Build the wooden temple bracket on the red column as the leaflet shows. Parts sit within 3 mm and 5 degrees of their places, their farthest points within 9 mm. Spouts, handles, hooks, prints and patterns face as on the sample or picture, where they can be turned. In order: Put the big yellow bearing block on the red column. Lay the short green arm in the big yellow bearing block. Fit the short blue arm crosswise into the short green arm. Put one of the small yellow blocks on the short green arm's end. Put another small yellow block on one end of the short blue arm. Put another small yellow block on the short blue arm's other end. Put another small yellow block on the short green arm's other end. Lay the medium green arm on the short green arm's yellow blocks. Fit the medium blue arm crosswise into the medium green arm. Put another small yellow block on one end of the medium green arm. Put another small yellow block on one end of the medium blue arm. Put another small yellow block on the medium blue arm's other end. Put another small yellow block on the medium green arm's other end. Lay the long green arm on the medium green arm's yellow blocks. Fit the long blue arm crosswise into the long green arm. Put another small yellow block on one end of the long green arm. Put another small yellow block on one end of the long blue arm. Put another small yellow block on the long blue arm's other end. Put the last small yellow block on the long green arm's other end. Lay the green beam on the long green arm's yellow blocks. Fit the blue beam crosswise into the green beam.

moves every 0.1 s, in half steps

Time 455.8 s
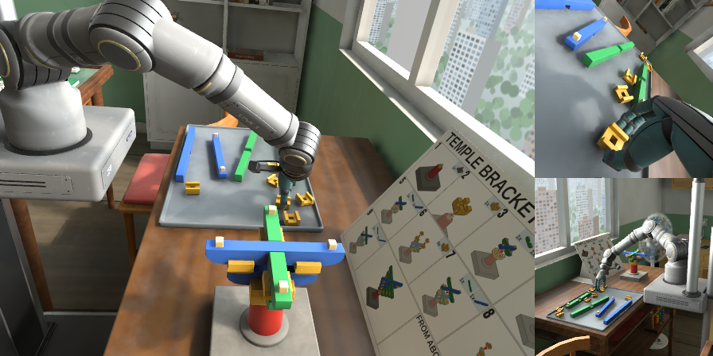C531 R526614428500600500513500599031t513518605i520561605m505561606e463524385

Rt500505500i500495500m500494500
Rt500501500i500499500m500499500
Rt500506499i500498500m500499499
Rt501510497i500497499m500497498
R500496500t501512497i499495499m500495498
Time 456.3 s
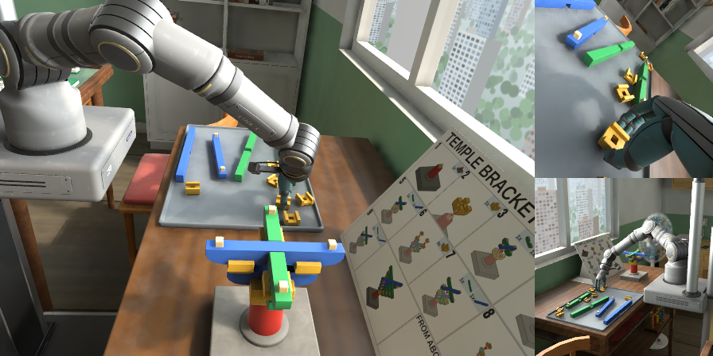C531 R526614428500600500513500599029t513519605i520560606m505560605e463524385

R499476497
R501452491500502500500t501511498i499493499m500493499
R505426468500510500500
R511412442500522500500
R514410413500532500500
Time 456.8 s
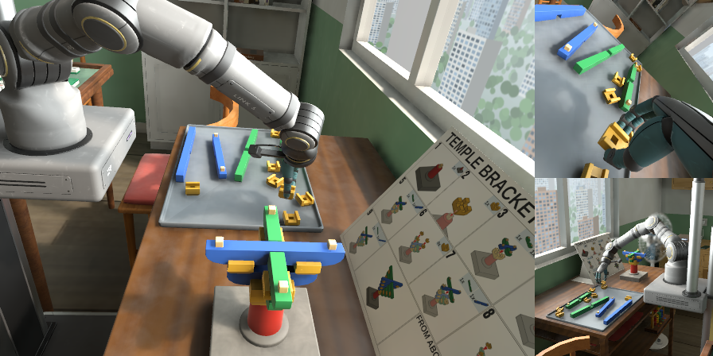C531 R528602421500600500520500598028t513519605i520559606m506559606e459518384

R518416395500538500500
R518428383500542500500
R519436377500544500500
R518442374500546500500
R516446375500546500500
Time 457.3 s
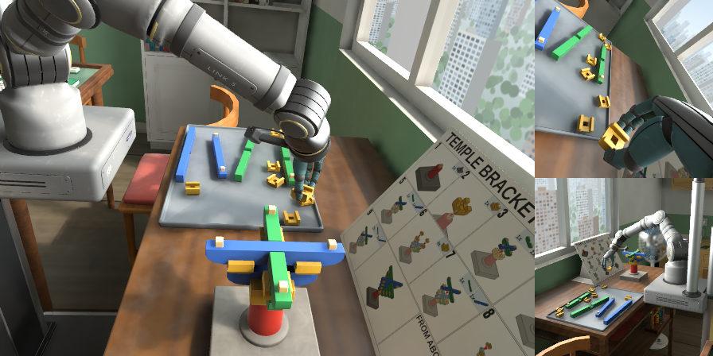C531 R532587396500600500550500587028t513519605i520559606m506559606e450510379

R511448379500548500500
R507448381500548500500
R500448382500548500500
R494446383500546500500
R487446383500546500500
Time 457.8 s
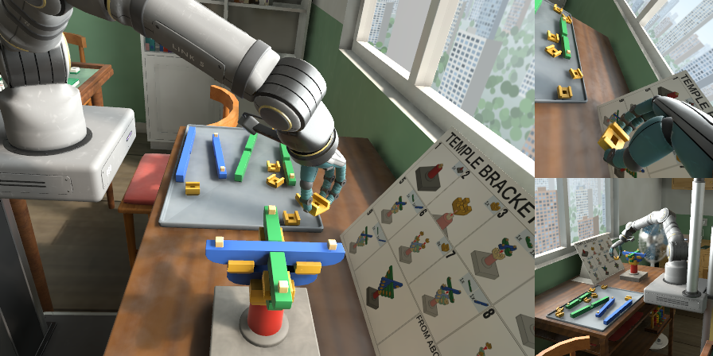C531 R532576370500600500577499564028t513519605i520559606m506559606e444506376

R482444385500548500500
R473444384498548499500
R467442383498548499500
R459442381498546499500
R456444381500544500500
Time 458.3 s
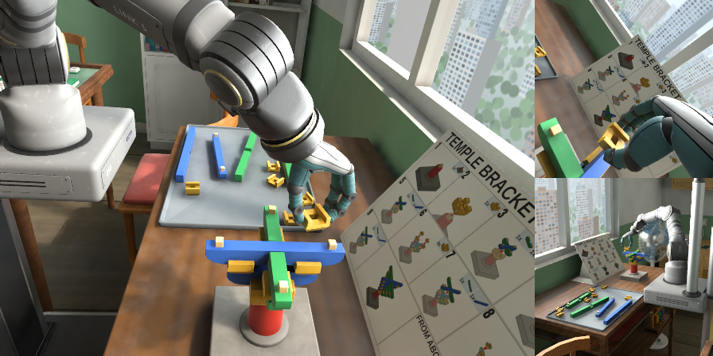C531 R526564345501600500594499533028t513519605i520559606m506559606e438502375

R455452383500540500500
R455466388500536500500
R464492411500528500500
R475514436500520500500
R487520467
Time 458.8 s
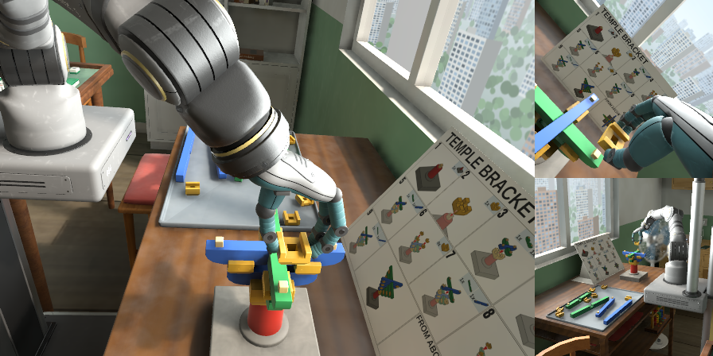C531 R518560325501600500599499511028t513519605i520559606m506559606e435504372

hold
hold
hold
hold
R502514501498502499500
R499528502498504496500
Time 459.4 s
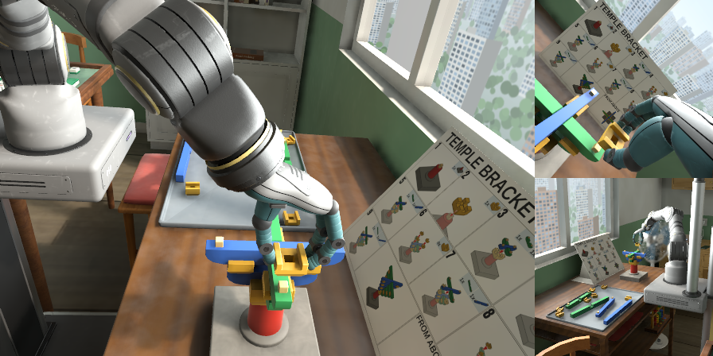C531 R517561324501600500600499510028t513519605i520559606m506559606e435505371

R499534502498504496500
R499530502
R500522500
R500516500
R500510500
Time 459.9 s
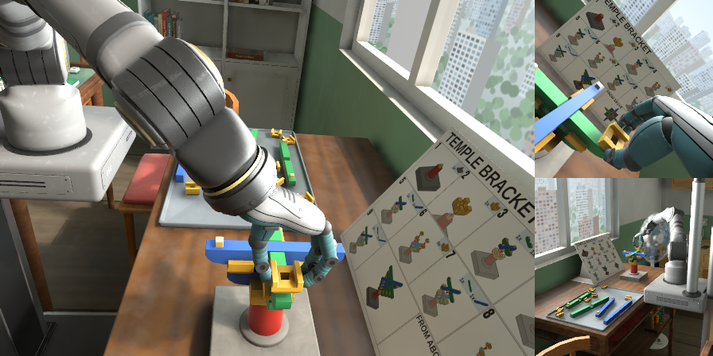C531 R517568324503600499600497508028t513519605i520559606m506559606e433505371

R502506501
hold
hold
hold
R502502501498500499500
R502502501497500498500t501509498i500496499m499496498
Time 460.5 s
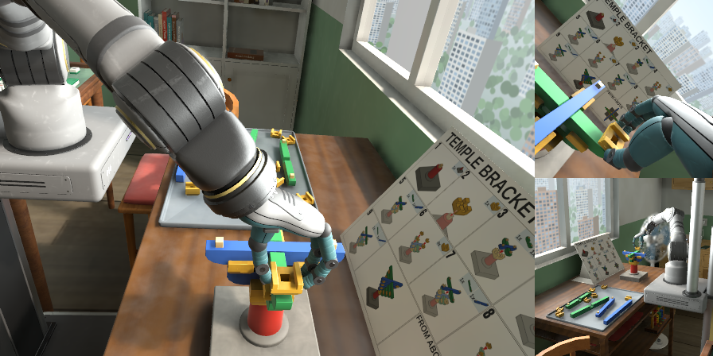C531 R517568324503600498600497508028t513519605i520559606m506559606e433505370

Rt500503500i500499500m500499500
R500500500t500499500i500501500m500501500
Rt500499500i500501500m500501500
Rt500498500i500502500m500502500
Rt500498500i500503500m500503500
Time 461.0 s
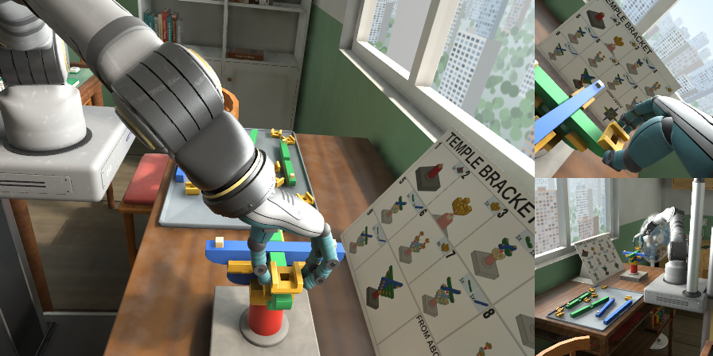C531 R517568324504600497600497508032t513516605i520561606m506561606e433504371

Rt500495500i500506500m500506500
Rt500497500i500504500
Rm500502500
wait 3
R501478503
R504458509i500501500m500501500
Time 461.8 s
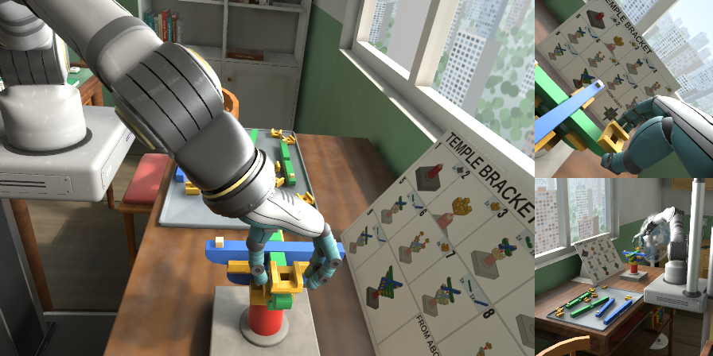C531 R517568324504600497600497508040t513513605i520565606m506565606e433504371

R519454534
R536468565502498501500
R550498592503496502500
R555526604502496504500
R556548607502494504500
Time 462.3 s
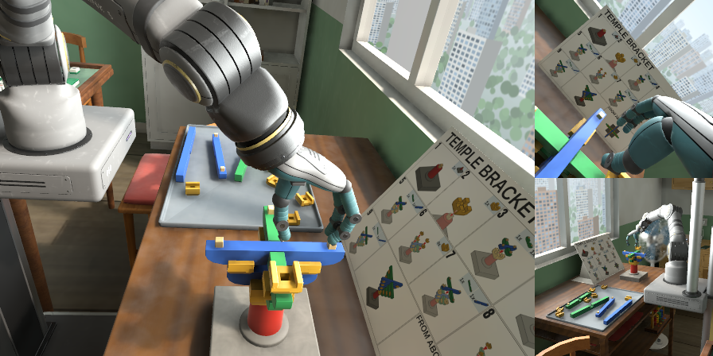C531 R524563337503600498600497510041t513513605i520566606m506566606e435499377

R551556607502494504500
R546560608
R537562610502496504500
R529562612
R521560614
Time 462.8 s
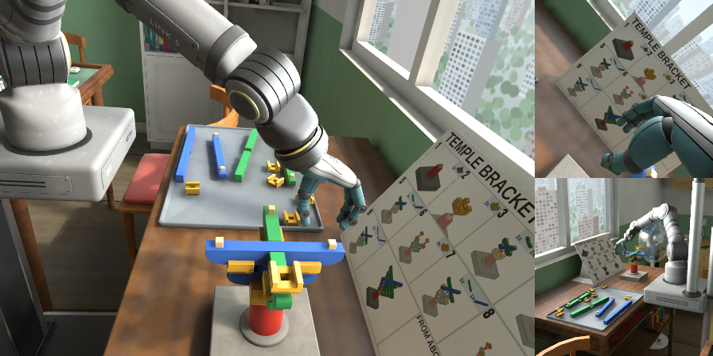C531 R533576361500600500599500513041t513513605i520566606m506566606e441499382

R513558617
R505556619
R497556619
R491556618
R487556617
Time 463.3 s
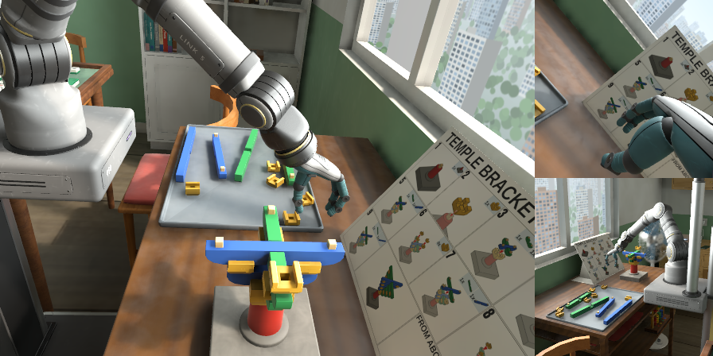C531 R534589386500600500599500513041t513513605i520566606m506566606e446497390

R485556616
R485556612
R486554603
R488546583
R491538562
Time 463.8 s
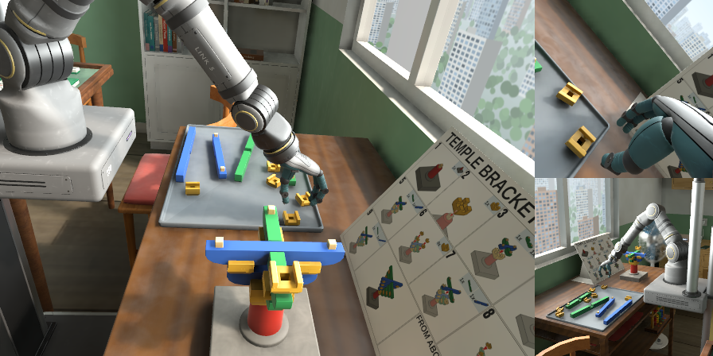C531 R531601410500600500599500513041t513513605i520566606m506566606e452497399

R496524535
hold
hold
hold
hold
R498518499
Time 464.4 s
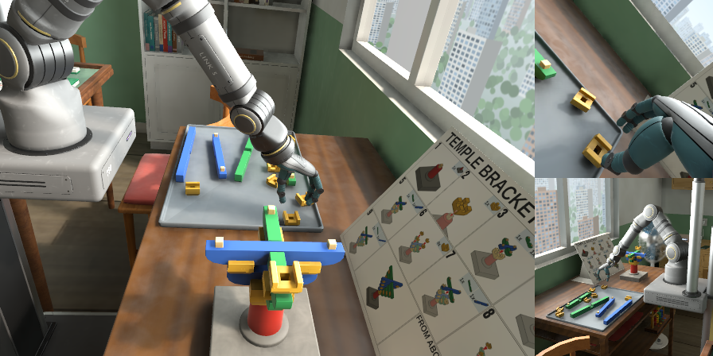C531 R530604414500600500599500513041t513513605i520566606m506566606e454498401

R499536497
R499550497
R499552497t500503500i500496500m500496500
R498542499t500506500i500494500m500494500
R498528499i500494500m500494500
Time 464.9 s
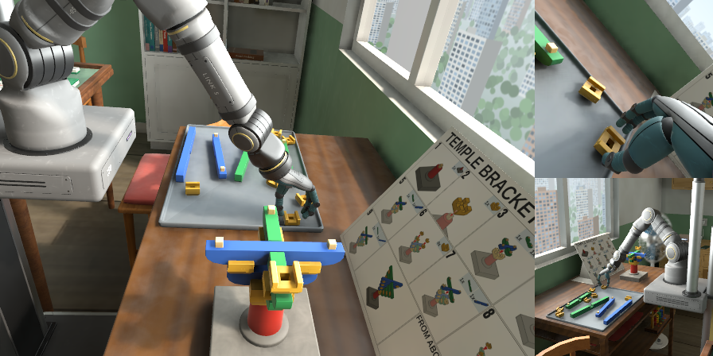C531 R530613414500600500599500513035t513515605i520563606m506563606e458504398

R500514500t500505500i500493500m500493500
Rt500505500i500493500m500493500
Rt500502499i500498499m500498499
Rt501507498i500498499m500498498
Rt501512497i499496498m500497497
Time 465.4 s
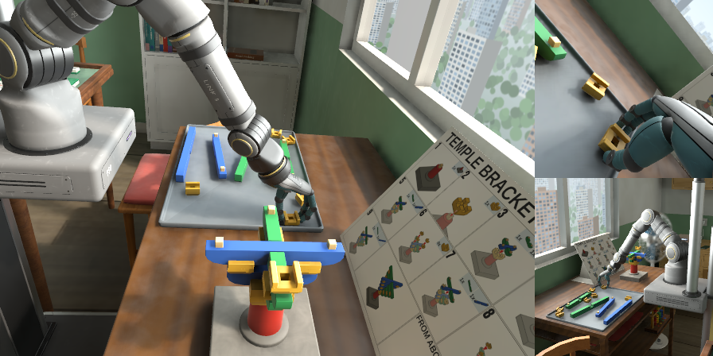C531 R530615414500600500599500513029t513517605i520559606m506559606e459505398

R500496500t501513497i499495499m499495498
R501476498i499494499
R499452495t501511498
R492422482
R483402467
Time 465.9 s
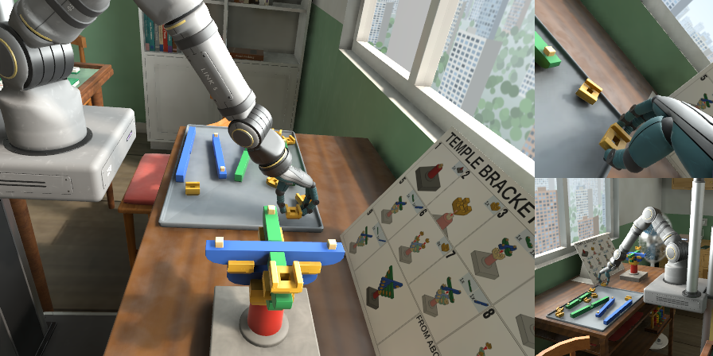C531 R530610413500600500599500513028t513519604i520559606m505559605e455501399

R472392444
R464394430500502500500
R459400416500514500500
R458406410500526500500
R464414407500544500500
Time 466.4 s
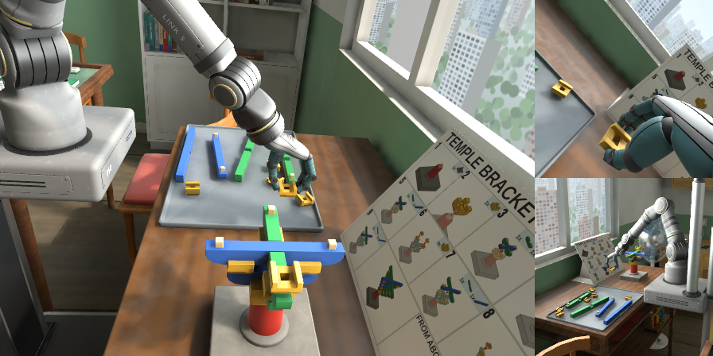C531 R523586398501600500600499507028t513518604i520559606m505559605e438488398

R475420409502558501500
R487424411500566500500
R497428415500570500500
R506432418500570500500
R514436418498570499500
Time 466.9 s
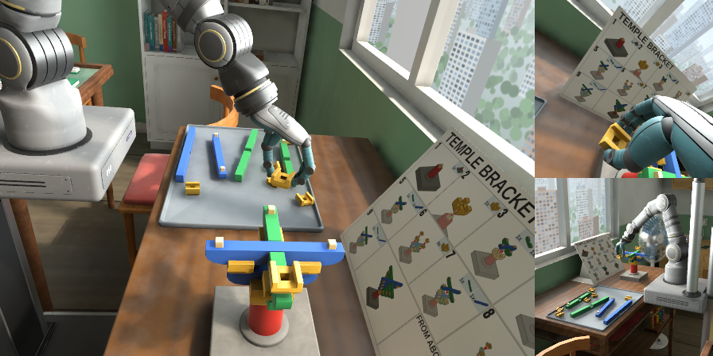C531 R519570379501600501592500461028t513518604i520559606m505559605e432482411

R520440419497570501500
R524442419496570500500
R530444420497570501500
R533446420497570501500
R537452417497570501500
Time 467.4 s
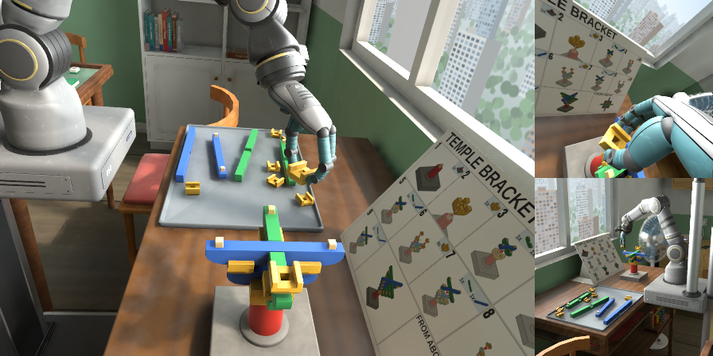C531 R524558362500600500561500420028t513518604i520559606m505559605e440486415

R540460412497568501500
R541486410498566499500t500511498
R538516416498562499500
R528542440498550499500
R517552468498536499500
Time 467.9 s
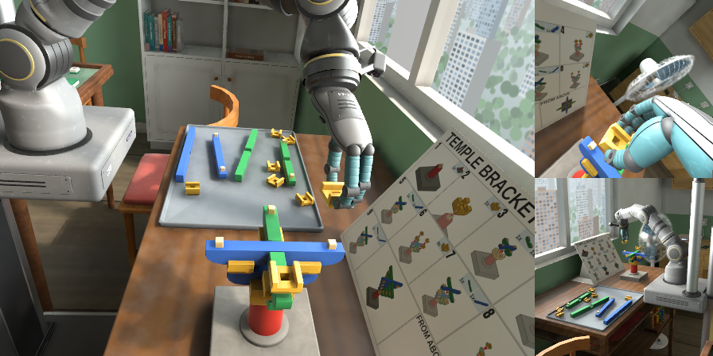C531 R532555345500600499520499402028t512518604i520559606m505559605e458501411

R507540488498520499500
R502520497498510499500
hold
R500500500
hold
R498502499
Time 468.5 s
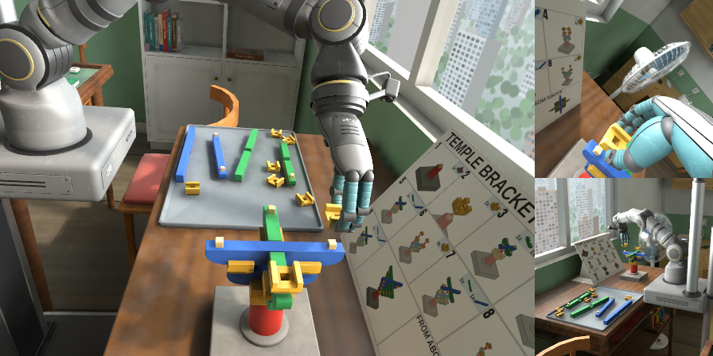C531 R533561343500600498507498400028t512518604i520559606m505559605e462505410

R497514501502500497500
R497528501504500493500
R499534502
R500532500
R500522500
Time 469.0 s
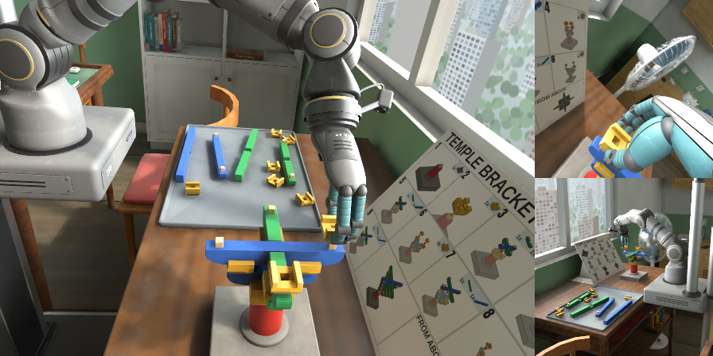C531 R533566343503600500507500400028t512518604i520559606m505559605e462505410

R500516500
hold
R500506500
hold
R500502500
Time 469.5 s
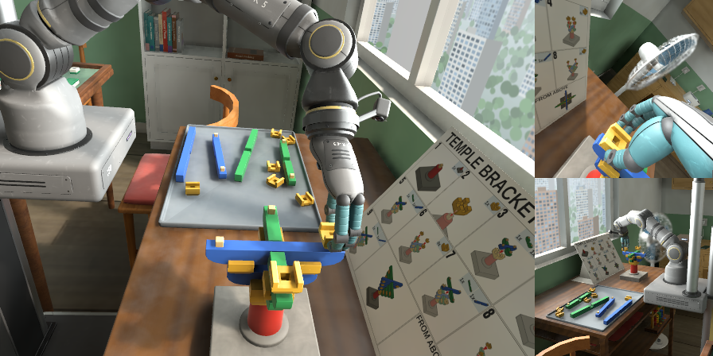C531 R533569343503600500507500400028t512518604i520559606m505559605e462506410

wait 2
Rt500506499i500497499m500498499
Rt500499500i500499500m500499500
Ri500501500m500501500
Rt500499500i500502500m500502500
Rt500498500i500503500m500503500
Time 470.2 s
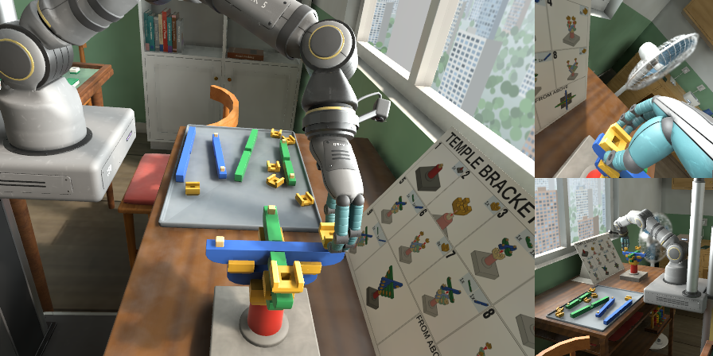C531 R533569343503600500507500400031t512517604i520560606m505560605e462505411

Rt500497500i500503500m500503500
Rt500496500i500505500m500504500
Rt500498500
Ri500502500
Rt501500500
hold
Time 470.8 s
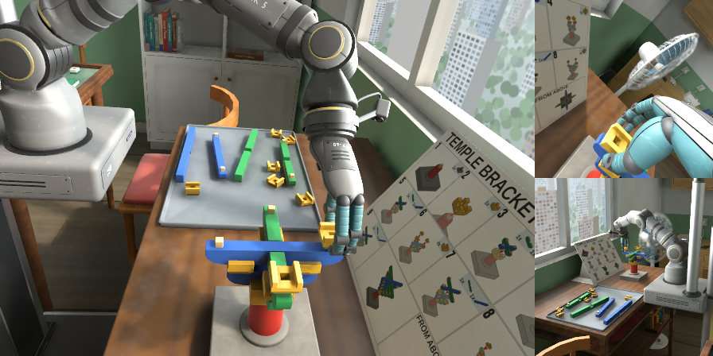C531 R533569343503600500507500400039t513513604i520565606m505565605e462506411

hold
R499478502
R500458512500498500500t500499500i500501500m500501500
R500450544498490499500
R501460582498482499500
R500480614498472499500
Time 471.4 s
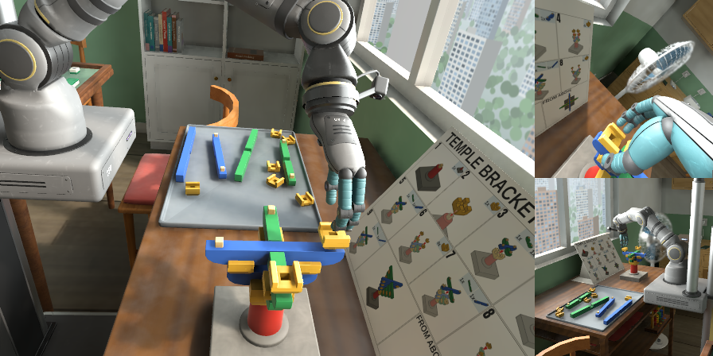C531 R533562349504600500512499401041t513513604i520566606m505566605e459501414

R501500628499468502500
R499516632499464502500
R502524631499462502500e455466541
R500530630500460500500
R500532630500458500500
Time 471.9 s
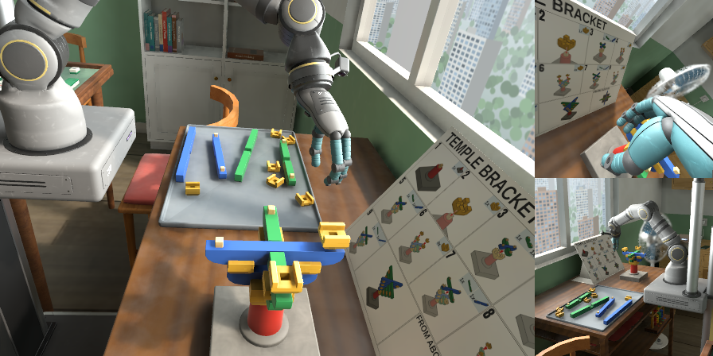C531 R533565377504600499538498407041t513513604i520566606m505566605e449492425

R500534630498458499500
R500536630497456501500
R501536628497456501500
R502536627500454500500
R501534624500454500500
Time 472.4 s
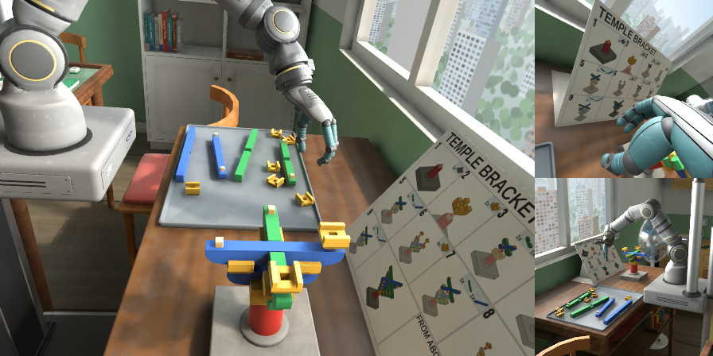C531 R533571403504600499563496422041t513513604i520566606m505566605e443489432

R501534621500454500500
R499534620498454499500
R501534621498454499500
R501534621498456499500
R502532619499456497500
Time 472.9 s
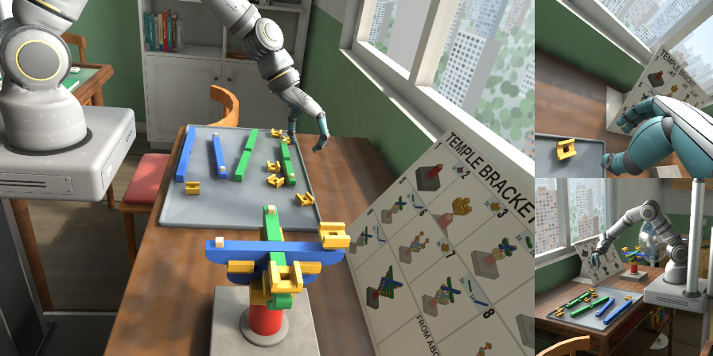C531 R533580432505600499587495451041t513513604i520566606m505566605e441491439

R501532621499454497500
R501534621499454497500
R500534623500454500500
R500536626500454500500
R500534626501456498500
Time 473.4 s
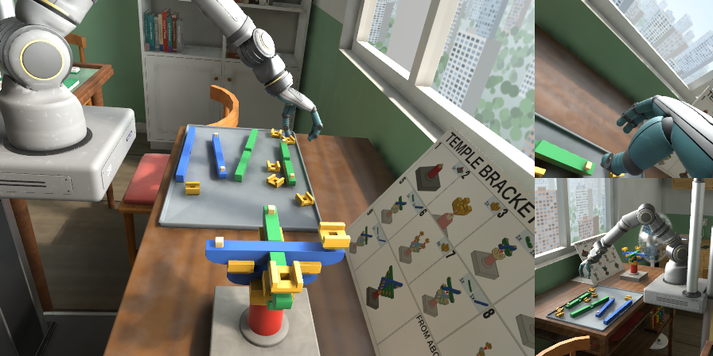C531 R533587459506600500598494483041t513513604i520566606m505566605e443495446

R501536628499456497500
R501536628499458497500
R501536628501458498500
R502536627501460498500
R500538626501462498500
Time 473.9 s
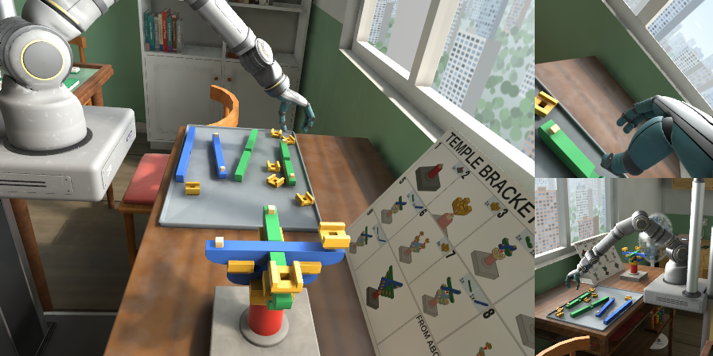C531 R533595487507600501599493515041t513513604i520566606m505566605e447503452

R501538621501464498500
R500536614501468498500
R501532593501476498500
R501528570503484499500
R500518539503490499500
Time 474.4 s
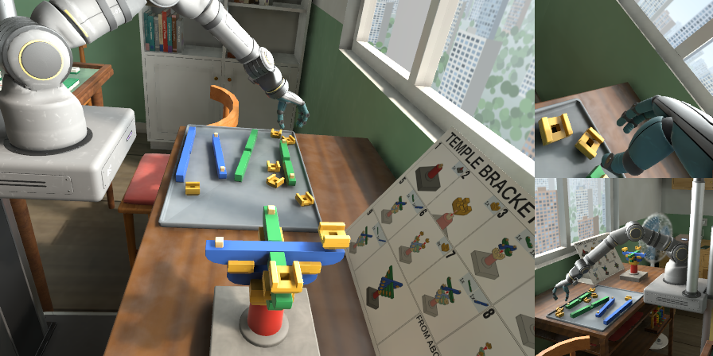C531 R533603510508600503593492536041t513513604i520566606m505566605e453515457

hold
hold
hold
hold
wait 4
R502516497
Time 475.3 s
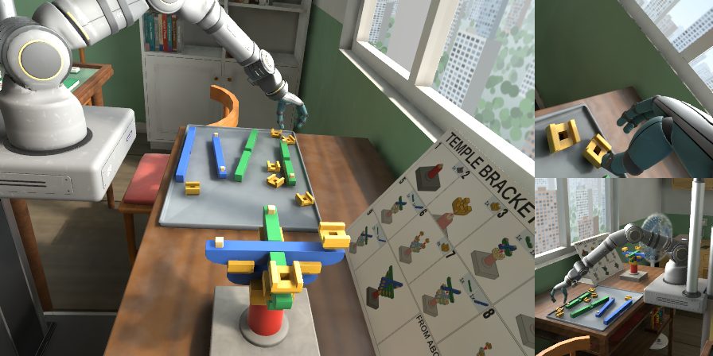C531 R533604512508600504592491538041t513513604i520566606m505566605e454517458

R503536495
R502550497498500499500
R502550497t500503500i500496500m500497500
R500538500t500505500i500494500m500495500
R501526498t500505500i500494500m500495500
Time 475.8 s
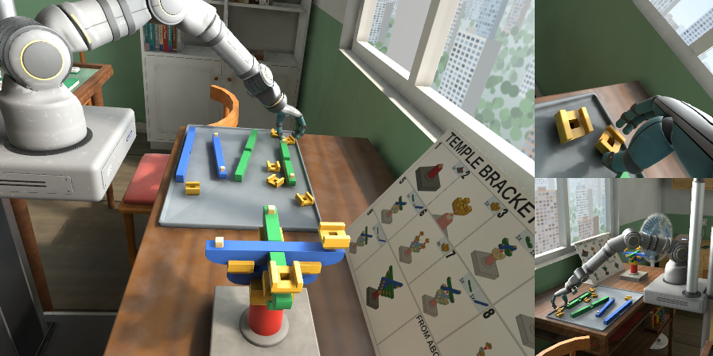C531 R533614512508600503592491538034t513516604i520562606m505562605e454523460

Rt500505500i500494500m500495500
R501504498t500504500i500494500m500495500
Rt500499500i500498500m500495500
Rt500503499i499497499m500499499
Rt501508499i499496499m500498499
R499496497t501513497i499495498m500497498
